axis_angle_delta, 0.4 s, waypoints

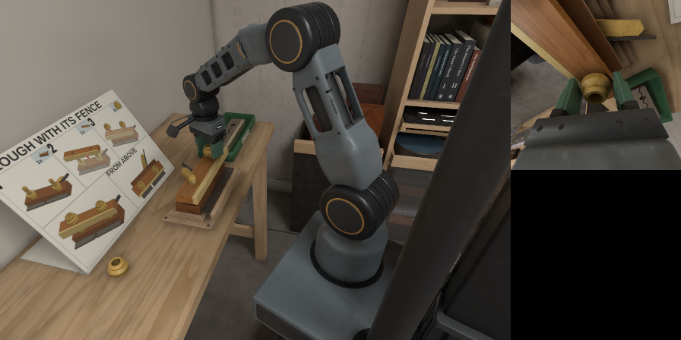R 510 -68 121, -1 0 -100, 99 -11 -1, 52. Base. Camera -30 461 580, 47 -66 -59, -82 -57 -2

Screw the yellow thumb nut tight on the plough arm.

position: 0.0 0.0 0.0; rotation: 0.01 0.00 1.00 56.1
base: 0.0 0.0 0.0
